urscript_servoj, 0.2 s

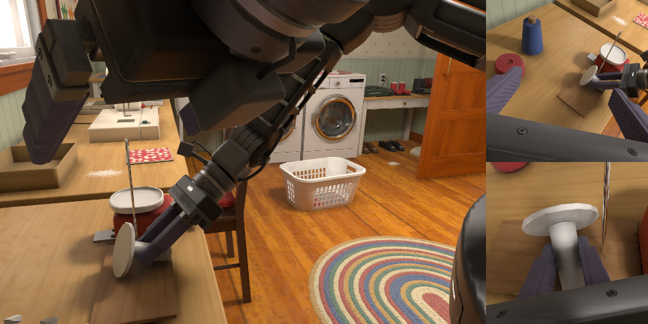R joints -11 60 0 93 96 21 35, 626 118 38, 39 69 -61, 87 -49 0, 28. L joints 23 -37 -7 147 46 28 92, 417 300 316, 81 -20 -55, -25 -97 -2, 110. Torso joints 528. Camera 209 475 377, 50 -81 -32, -85 -52 0
servoj([-0.1881, 1.0432, -0.0025, 1.6162, 1.6669, 0.3699, 0.6129]) # right
rq_move(190) # right
servoj([0.4010, -0.6519, -0.1192, 2.5623, 0.8026, 0.4955, 1.5980]) # left
rq_move(0) # left
set_torso([0.528])

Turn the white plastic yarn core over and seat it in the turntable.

servoj([-0.1883, 1.0295, 0.0000, 1.6325, 1.6760, 0.3683, 0.6041]) # right
rq_move(255) # right
